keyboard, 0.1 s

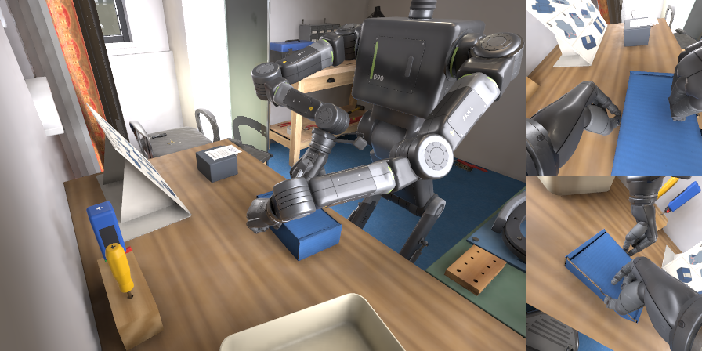R 133 473 672, 12 99 10, -75 16 -64, 15, tips 15 25 124, 15 68 125, 6 43 74, -10 40 66, -21 40 60. L 25 501 596, 26 90 36, 87 -5 -49, 0, tips 14 -37 123, 19 -48 125, 7 -43 68, -10 -41 61, -21 -40 55. Base. Camera 553, 0 51 86, 100 0 0

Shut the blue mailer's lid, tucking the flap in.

R> z4
